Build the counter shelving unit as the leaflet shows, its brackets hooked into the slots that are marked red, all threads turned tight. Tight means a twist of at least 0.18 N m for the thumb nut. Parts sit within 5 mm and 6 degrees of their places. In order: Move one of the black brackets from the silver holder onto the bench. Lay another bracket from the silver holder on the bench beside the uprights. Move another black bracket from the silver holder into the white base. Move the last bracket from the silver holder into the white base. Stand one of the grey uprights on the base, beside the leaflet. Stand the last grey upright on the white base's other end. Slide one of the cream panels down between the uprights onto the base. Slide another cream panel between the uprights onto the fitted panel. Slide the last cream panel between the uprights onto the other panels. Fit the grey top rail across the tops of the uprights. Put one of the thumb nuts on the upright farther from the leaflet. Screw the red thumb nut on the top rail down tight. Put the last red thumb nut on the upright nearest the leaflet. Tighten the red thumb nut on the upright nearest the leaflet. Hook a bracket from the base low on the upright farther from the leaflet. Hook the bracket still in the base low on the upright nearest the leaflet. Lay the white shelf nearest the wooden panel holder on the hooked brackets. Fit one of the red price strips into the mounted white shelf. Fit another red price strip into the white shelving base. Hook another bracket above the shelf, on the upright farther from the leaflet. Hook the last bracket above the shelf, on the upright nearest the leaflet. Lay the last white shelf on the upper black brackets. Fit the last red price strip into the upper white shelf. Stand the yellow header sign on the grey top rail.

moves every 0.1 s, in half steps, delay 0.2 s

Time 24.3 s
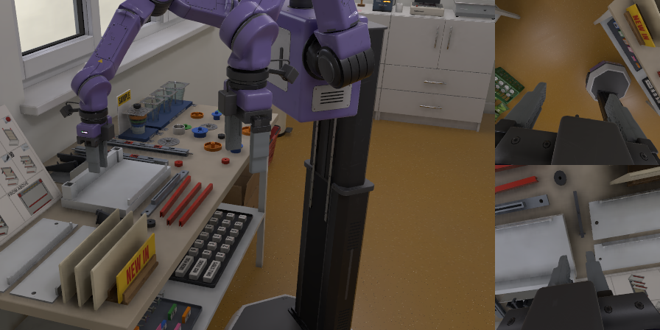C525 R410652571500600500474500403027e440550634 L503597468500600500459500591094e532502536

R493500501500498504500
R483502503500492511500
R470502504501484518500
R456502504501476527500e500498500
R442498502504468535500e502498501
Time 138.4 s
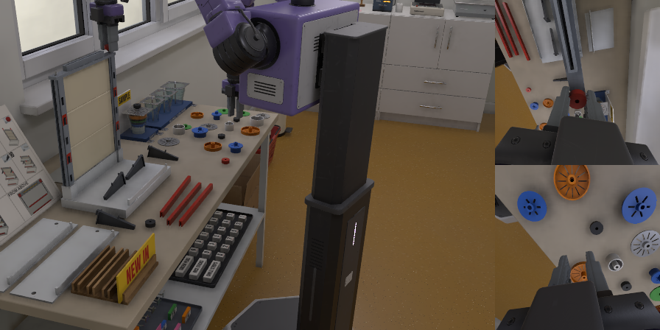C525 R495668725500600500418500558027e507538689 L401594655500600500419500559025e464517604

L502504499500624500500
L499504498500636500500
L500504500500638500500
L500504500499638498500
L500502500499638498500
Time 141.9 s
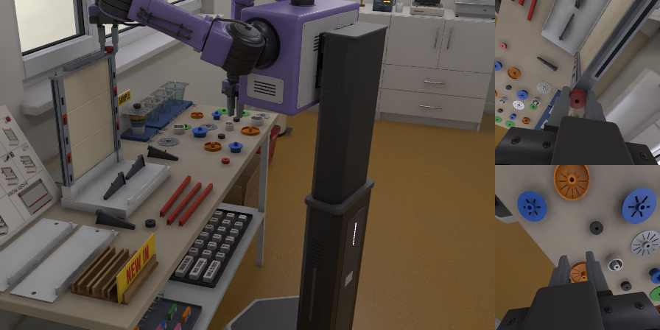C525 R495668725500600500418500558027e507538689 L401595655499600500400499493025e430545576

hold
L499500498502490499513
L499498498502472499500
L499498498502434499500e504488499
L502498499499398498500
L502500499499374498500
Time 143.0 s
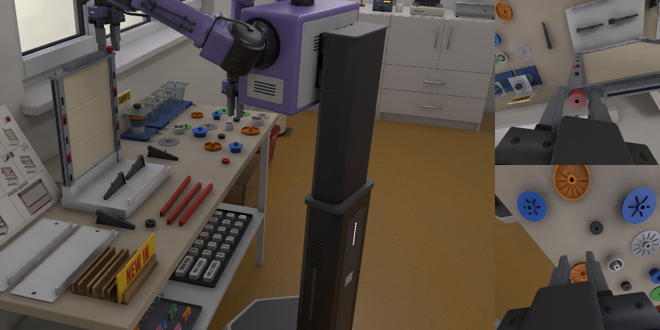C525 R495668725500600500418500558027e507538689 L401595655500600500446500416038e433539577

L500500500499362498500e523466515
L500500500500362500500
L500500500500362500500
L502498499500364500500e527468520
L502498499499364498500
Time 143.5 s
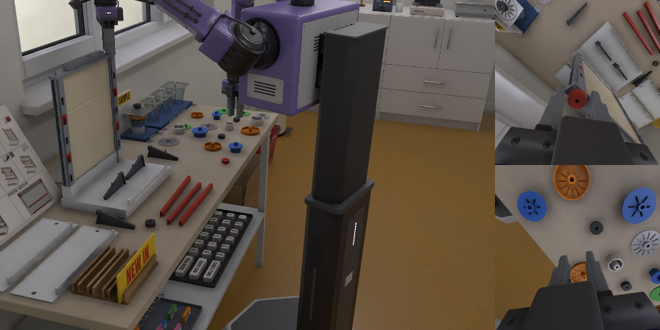C525 R495668725500600500418500558027e507538689 L401595655500600500545500411038e438531580

L500498500499362498500
L500500500500362500500
L500500500498362501500e531474527
L500500500498364501500
L500500500499364498500
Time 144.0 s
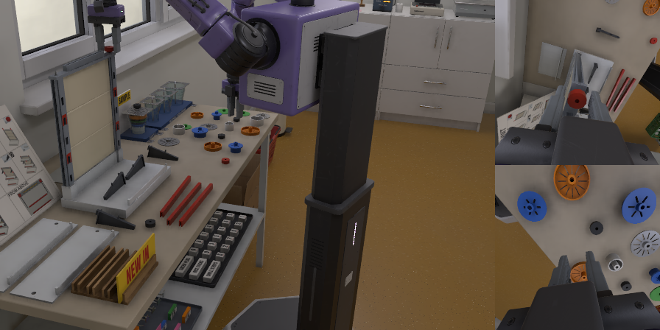C525 R495668725500600500418500558027e508538689 L401595655500600500600500494038e445524585

L500498500500364500500
L500500500500362500500
L500500500500362500500
L500500500500362500500
L500498500500364500500
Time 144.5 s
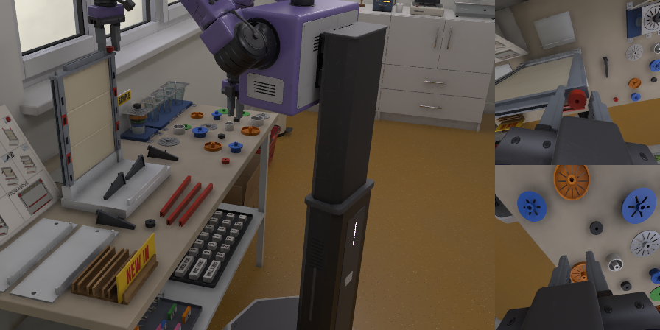C525 R495668725500600500418500558027e507538689 L401595655500600500556500583038e453519592

L500498500500364500500e531494531
L500500500500362500500
L500500500500370500500
L500500500500410500500
L500500500500454500500
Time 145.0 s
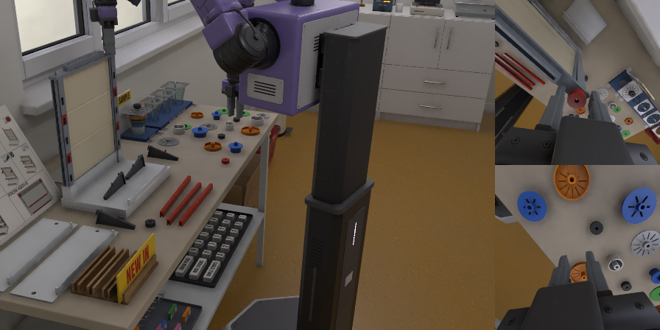C525 R495668725500600500418500558027e507538689 L401595655500600500456500590038e460517599

hold
hold
hold
L502500499500500500462
hold
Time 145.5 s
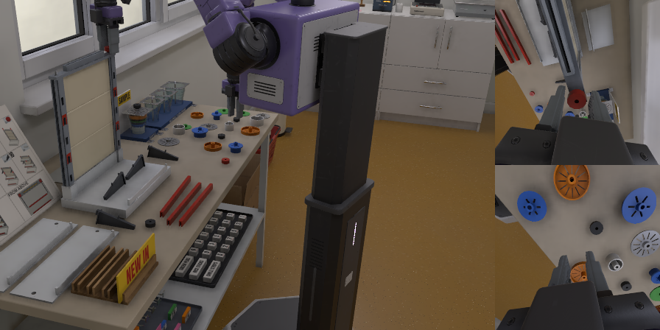C525 R495668725500600500418500558027e507538689 L401595655500600500424500565038e463517602

hold
L500498500
L500498500500508500500
L500498500500546500500
L500498500500592500500
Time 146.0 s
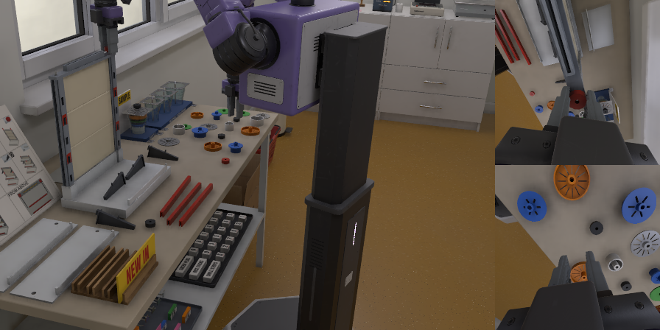C525 R495668725500600500418500558027e507538689 L401595655500600500424500565025e463517602

L500498500500624500500
L500498500500636500500
L500498500502636499500
L502498499502638499500
L502498499500638500500e460512459
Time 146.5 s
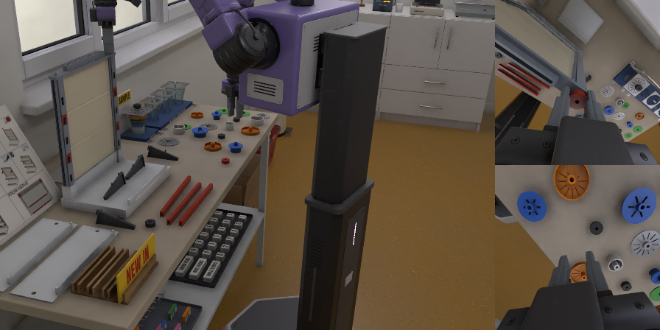C525 R495668725500600500418500558027e507538689 L401595655500600500489500599025e459517598

L502498499500638500500
L500498500500638500500
L500498500502638499500
L502498499502638499500
L502498499502638499500
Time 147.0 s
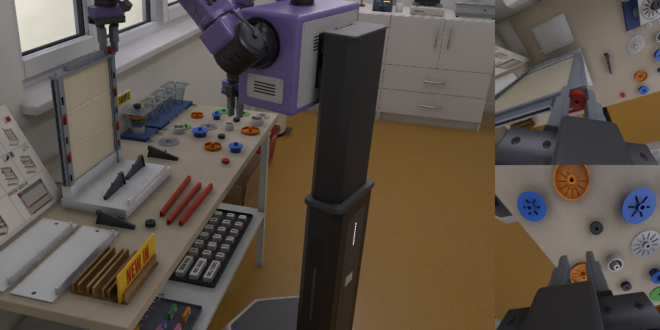C525 R495668725500600500418500558027e507538689 L401595655500600499581500559025e450520590

L502498499500638500500
L500498500500638500500e466532470
L500498500502638499500
L500498500502636499500
L502498499502636499500
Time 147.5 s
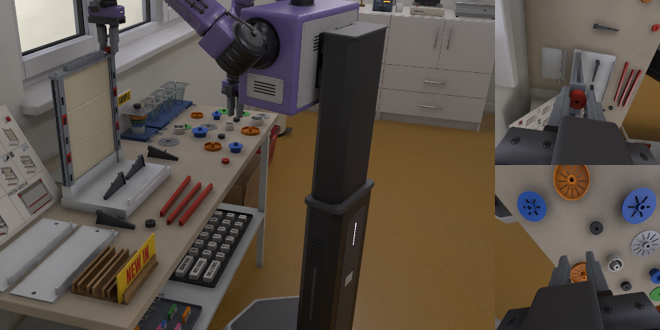C525 R495668725500600500418500558027e507538689 L401595655500600499591500460025e443525584

L502498499500638500500e473536480
L502498499503638501500
L502496499502638499500
L502496499502638499500
L502496499500634500500e479538489
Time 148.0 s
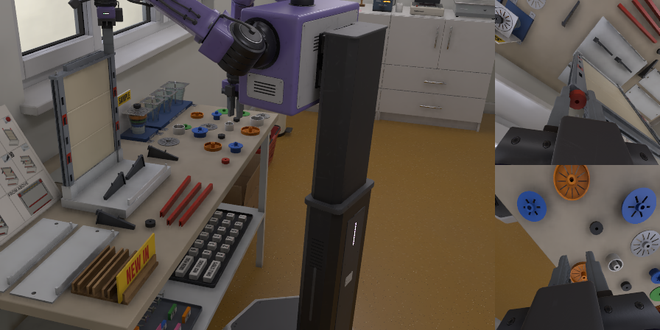C525 R495668725500600500418500558027e507538689 L401595655500600500511500401025e437533579

L503498501500610500500
L502498499502582499500
L500498500502546499500
hold
hold
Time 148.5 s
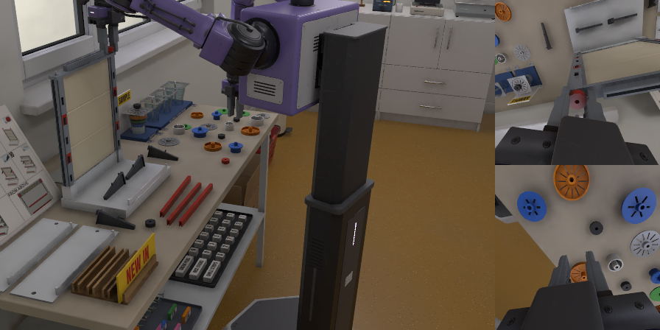C525 R495668725500600500418500558027e507538689 L401595655500600500433500425025e433540577

hold
L503496501500500500500
hold
hold
hold
hold
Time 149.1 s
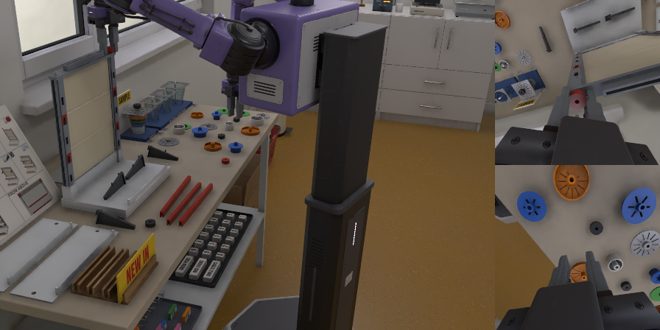C525 R495668725500600500418500558027e507538689 L401595655500600500430500429025e432541577

hold
L504494499
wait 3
L502496499500546500500
L502496499500592500500
L502496499500620500500
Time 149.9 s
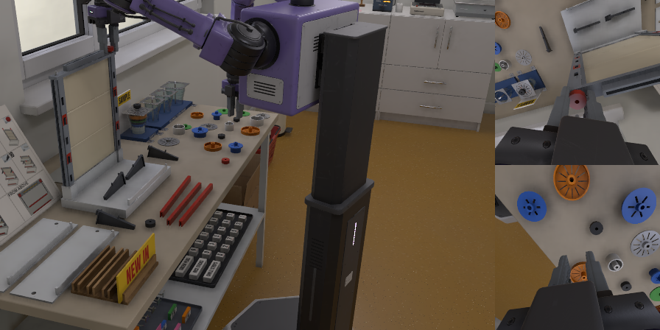C525 R495668725500600500418500558027e507538689 L401595655500600500429500429025e432541576

L502496499502614499500e486532497
L502498499502576499500
L502498499502538499500
L502496499500512500500
hold
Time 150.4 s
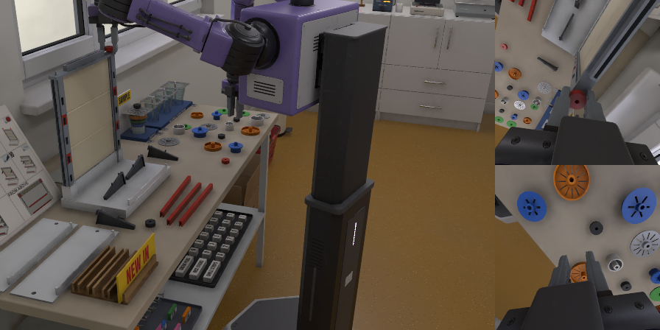C525 R495668725500600500418500558027e508538689 L401595655500600500400500494025e430546576

hold
L503496501500488500513
L502496499500470500500
L502500499499434498500
L500502500499398498500
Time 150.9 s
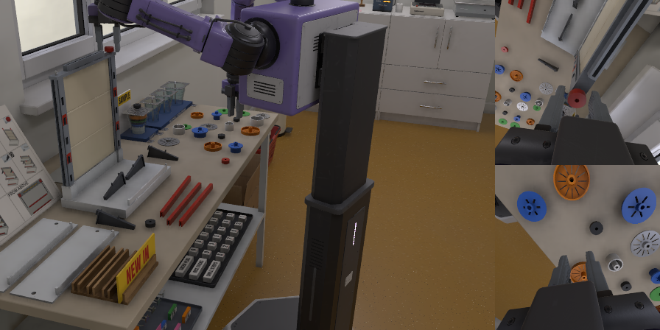C525 R495668725500600500418500558027e507538689 L401594655500600500400500493038e430546576

L500500500500374500500e512470504
L500500500500364500500
L500498500500364500500
L500500500500362500500
L500498500500362500500e519466512
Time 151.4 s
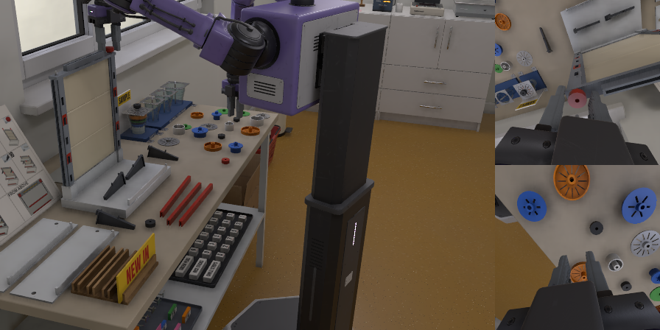C525 R495668725500600500418500558027e507538689 L401595655500600500436500423038e432541576

L500500500500362500500
L500500500499362498500
L500500500499364498500
L500498500500364500500
L500498500500362500500e526468518
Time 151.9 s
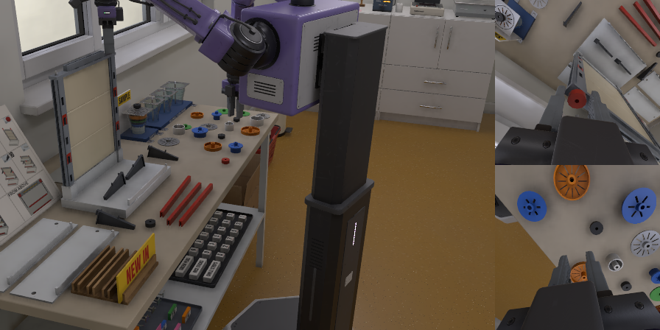C525 R495668725500600500418500558027e507538689 L401595655500600500535500406038e437533579

L502498499500362500500
L502500499499362498500
L500500500499362498500
L500498500499364498500
L500498500498364501500e532476529
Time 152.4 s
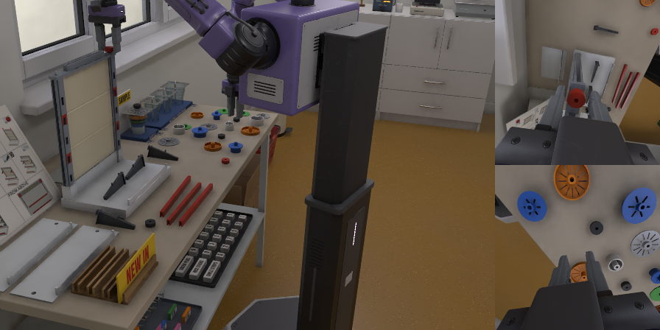C525 R495668725500600500418500558027e507538689 L401594655500600500599500483038e443525583

L500500500498364501500
L500500500500362500500
L500500500500362500500
L500498500500362500500
L500500500500362500500
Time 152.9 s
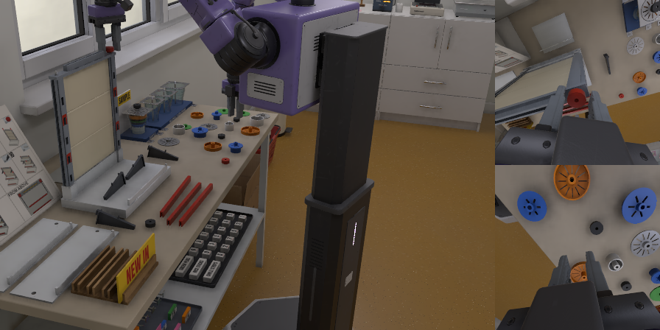C525 R495668725500600500418500558027e507538689 L401595655500600500565500576038e451520590

L500498500500362500500
L500500500500364500500
L500500500500364500500
L500500500500370500500e525500527
L500498500500408500500
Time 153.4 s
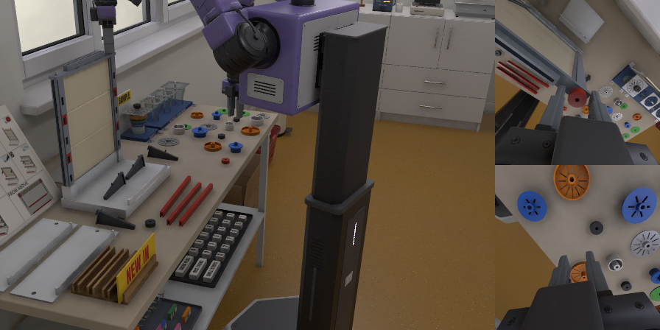C525 R495668725500600500418500558027e507538689 L401594655500600500466500594038e459517598

hold
hold
L499500498500498500500
hold
L500500500500500500462
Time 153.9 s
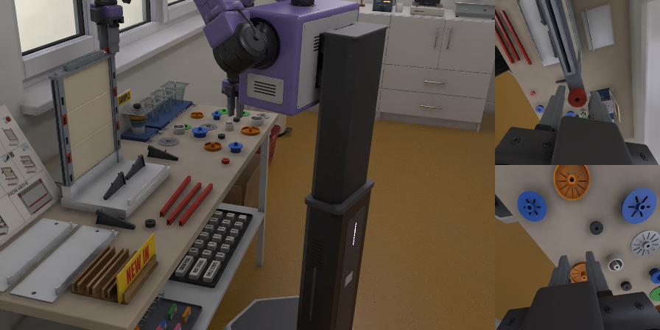C525 R495668725500600500418500558027e507538689 L401594655500600500425500566038e463517602

hold
hold
hold
L502500499500508500500
L502500499500546500500
L500500500500592500500
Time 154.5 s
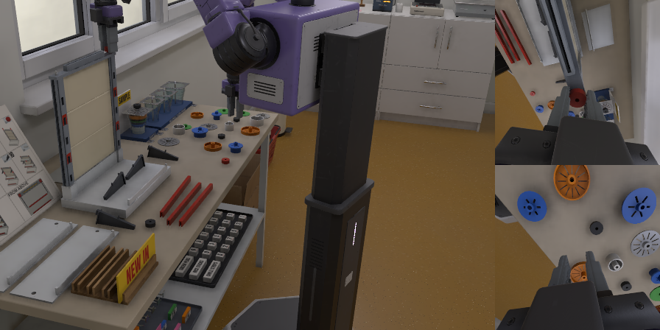C525 R495668725500600500418500558027e507538689 L401594655500600500425500566025e463517602

L500500500500624500500
L499500498500634500500
L500500500500636500500
L500500500500638500500
L500500500500638500500
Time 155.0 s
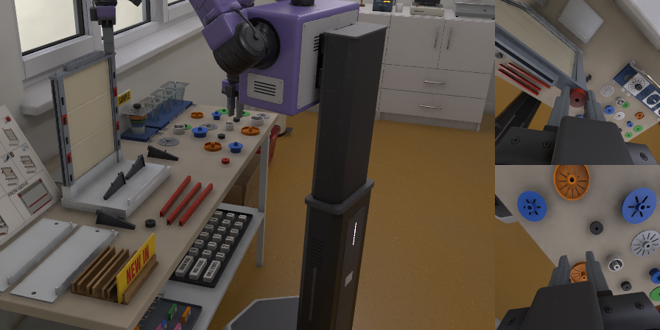C525 R495668725500600500418500558027e507538689 L401594655500600500489500599025e458517597

L500500500502638499500
L500500500502638499500
L500500500502638499500e461522463
L500500500502638499500
L502500499502638499500
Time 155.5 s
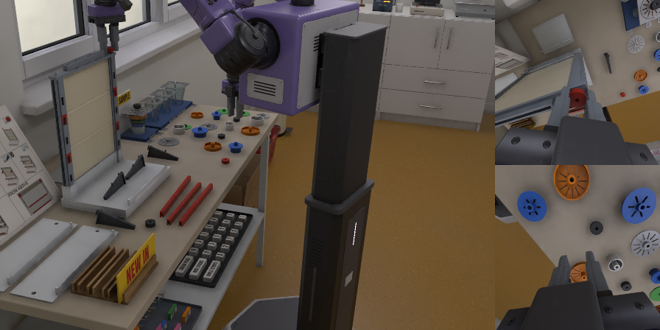C525 R495668725500600500418500558027e507538689 L401594655500600499581500559025e451520590

L502500499502638499500
L503500501500638500500e464532471
L503500501500638500500
L500500500502638499500
L500500500501638497500
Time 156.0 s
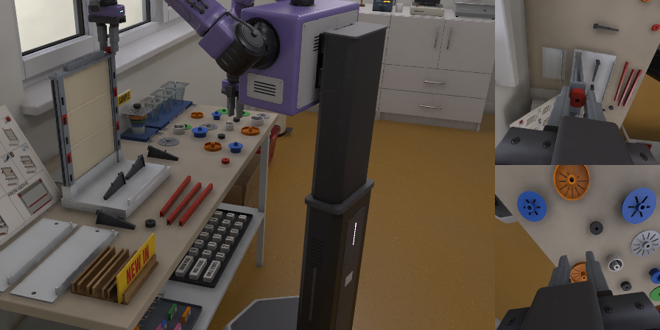C525 R495668725500600500418500558027e508538689 L401594655499600499591500459025e443525583

L500500500502638499500
L502498499500638500500e472538483
L502498499500638500500
L502498499500638500500
L502498499502632499500
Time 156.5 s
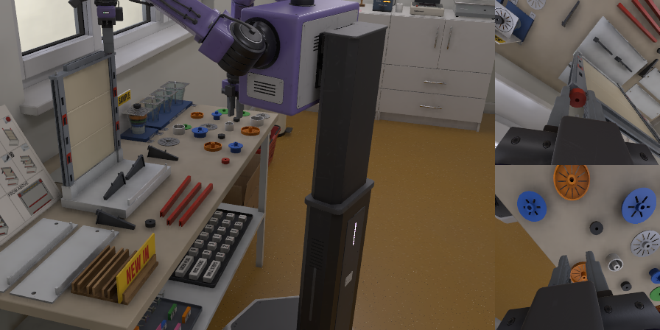C525 R495668725500600500418500558027e507538689 L401594655499600500510500401025e437533579

L502498499500610500500
L502498499500582500500
L502498499500548500500
hold
hold
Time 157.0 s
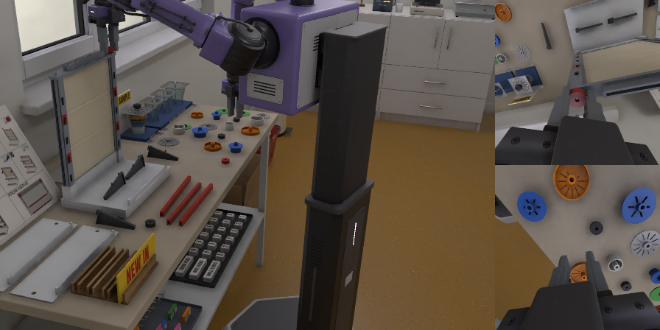C525 R495668725500600500418500558027e507538689 L401595655499600500433500426025e433539577

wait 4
L500500500
Le496508501
hold
hold
hold
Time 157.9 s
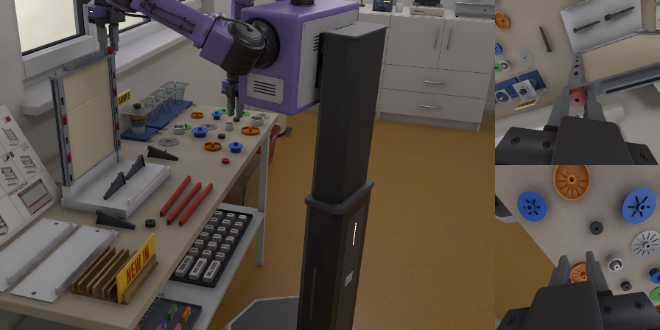C525 R495668725500600500418500558027e507538689 L401595655500600500429500430025e432540576

L502500499500546500500
L502500499500592500500
L500500500500618500500
L500500500500610500500
L500500500500574500500e491524499
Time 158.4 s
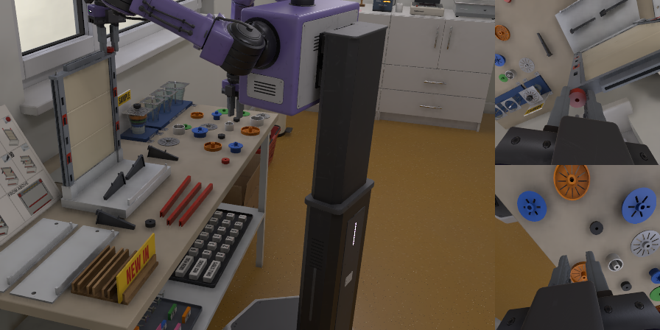C525 R495668725500600500418500558027e507538689 L401595655499600500415500448025e432542576

L500500500500538500500
hold
hold
hold
hold
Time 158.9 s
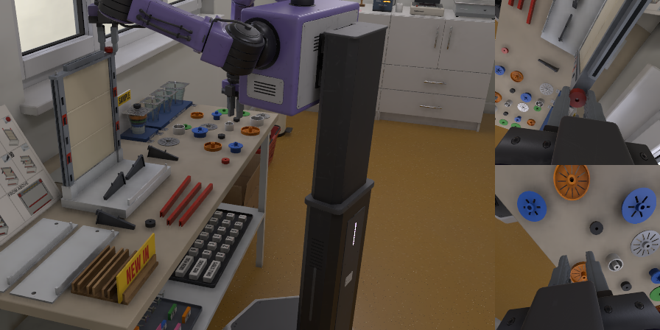C525 R495668725500600500418500558027e508538689 L401595655500600500400500497025e430547576

hold
hold
L500502500
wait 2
L500502500500488500513
L500502500500470500500
L500502500500434500500
L500500500500398500500
L500498500500374500500e514468503
L499498498500364500500
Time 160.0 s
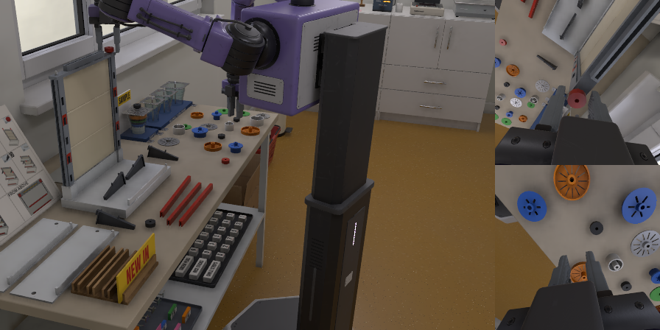C525 R495668725500600500418500558027e507538689 L401595655500600500402500480038e430545576

L502498499500364500500
L500500500500362500500
L500500500500362500500e519468510
L500500500500362500500
L500498500500362500500
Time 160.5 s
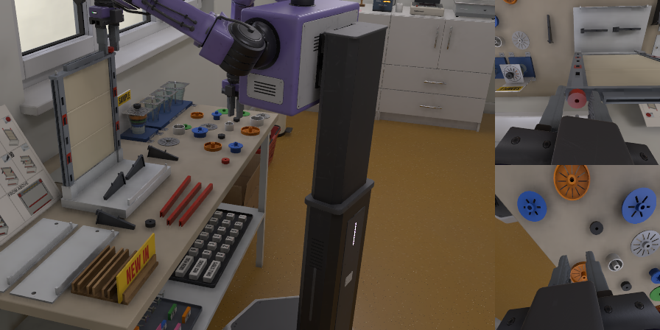C525 R495668725500600500418500558027e507538689 L401595655500600500463500407038e434537577

L500498500500364500500
L500498500500364500500e525466516
L500498500499362498500
L502500499499362498500
L500500500500362500500
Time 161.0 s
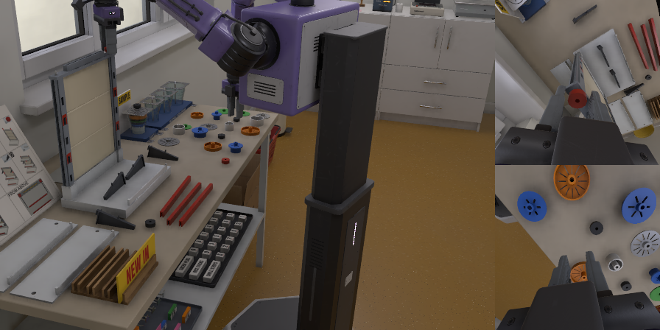C525 R495668725500600500418500558027e508538689 L401595655499600500562500421038e439530581

L500500500500364500500e532472522
L500498500500364500500
L502500499499362498500
L500498500500362500500
L500500500500362500500
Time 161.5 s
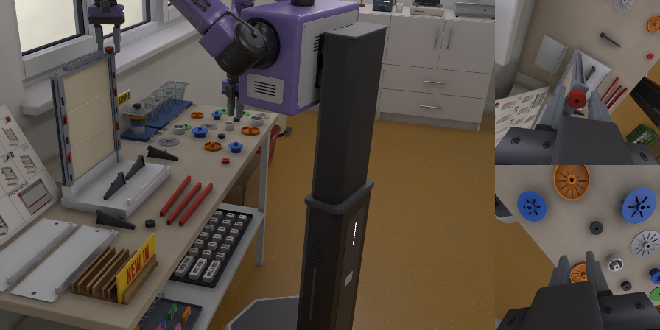C525 R495668725500600500418500558027e507538689 L401595655500600500599500514038e446523586

L500500500500364500500e533484531
L500500500499364498500
L499500498499362498500
L499498498500362500500
L500498500500362500500
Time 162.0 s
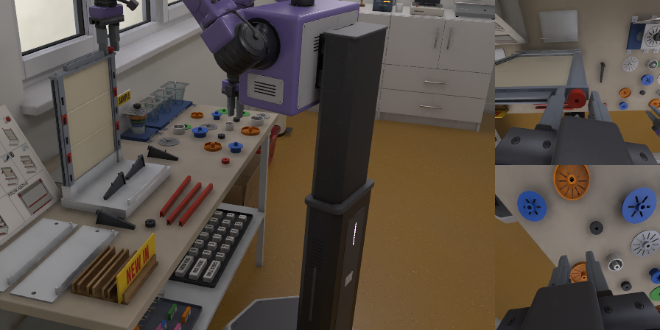C525 R495668725500600500418500558027e508538689 L401595655500600500538500592038e454519593

L501500502500364500500
L500500500500370500500
L500500500500410500500
L500500500500454500500
hold
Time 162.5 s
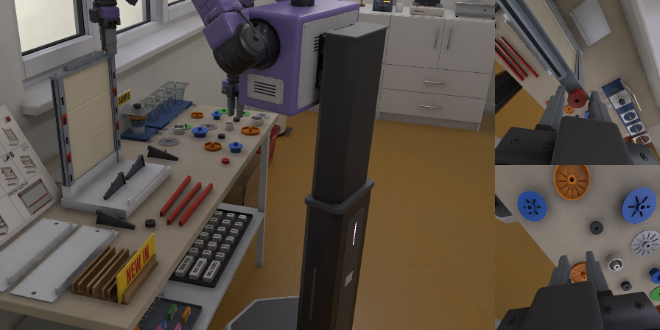C525 R495668725500600500418500558027e508538689 L401595655500600500440500580038e462517601

hold
L500500500500500500500
hold
L500498500500500500462
hold
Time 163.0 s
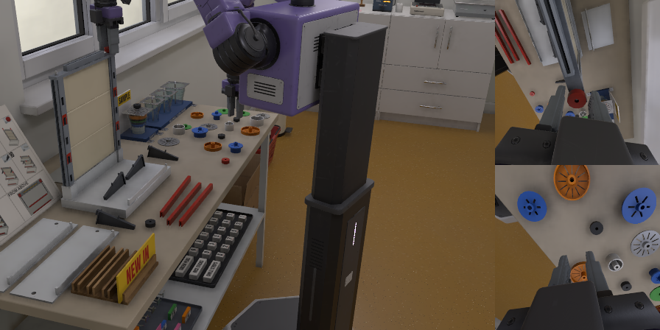C525 R495668725500600500418500558027e508538689 L401595655500600500425500566038e463517603

hold
hold
L502500499500508500500
L502500499500546500500
L502500499500590500500e475498473
L499500498500624500500
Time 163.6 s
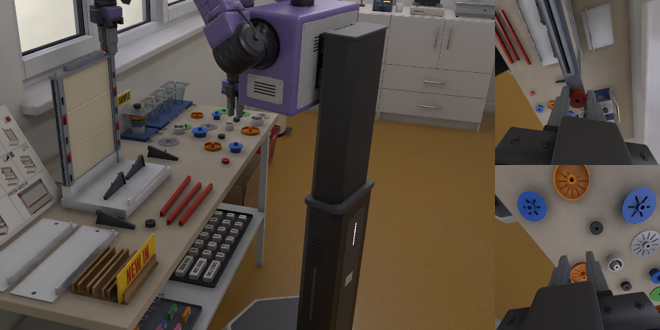C525 R495668725500600500418500558027e508538689 L401595655500600500425500567025e463517602

L499498498500636500500
L499498498500638500500
L500498500500638500500
L500498500500638500500
L500498500500638500500e461518463
